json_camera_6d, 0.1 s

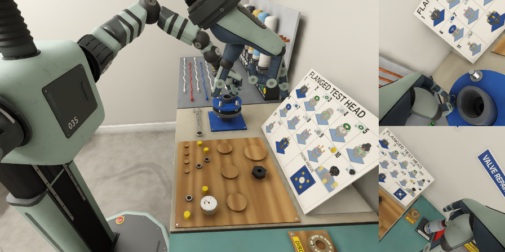R 89 -51 307, 5 81 59, 99 3 -13, 61, tips 13 -11 103, 13 89 104, 5 37 62, -9 34 56. L 202 -152 948, 7 80 59, -100 8 0, 6, tips 14 -26 104, 13 -53 105, 5 -38 53, -8 -36 47. Base. Camera 573, -6 -80 -59
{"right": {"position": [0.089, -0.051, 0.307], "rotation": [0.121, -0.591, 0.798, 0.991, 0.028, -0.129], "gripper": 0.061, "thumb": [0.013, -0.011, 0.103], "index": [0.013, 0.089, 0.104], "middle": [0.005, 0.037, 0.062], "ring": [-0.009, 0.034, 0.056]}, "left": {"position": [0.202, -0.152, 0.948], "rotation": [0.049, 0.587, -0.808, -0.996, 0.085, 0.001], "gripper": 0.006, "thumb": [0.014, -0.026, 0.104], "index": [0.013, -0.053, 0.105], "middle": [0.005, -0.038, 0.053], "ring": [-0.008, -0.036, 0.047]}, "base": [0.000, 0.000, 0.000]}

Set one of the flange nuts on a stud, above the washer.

{"right": {"position": [0.089, -0.051, 0.307], "rotation": [0.121, -0.592, 0.797, 0.991, 0.028, -0.129], "gripper": 0.061, "thumb": [0.013, -0.011, 0.103], "index": [0.013, 0.088, 0.104], "middle": [0.005, 0.037, 0.062], "ring": [-0.008, 0.034, 0.056]}, "left": {"position": [0.203, -0.150, 0.948], "rotation": [-0.151, 0.591, -0.793, -0.986, -0.035, 0.162], "gripper": 0.000, "thumb": [0.015, -0.039, 0.100], "index": [0.015, -0.039, 0.100], "middle": [0.005, -0.038, 0.053], "ring": [-0.008, -0.036, 0.047]}, "base": [0.000, 0.000, 0.000]}
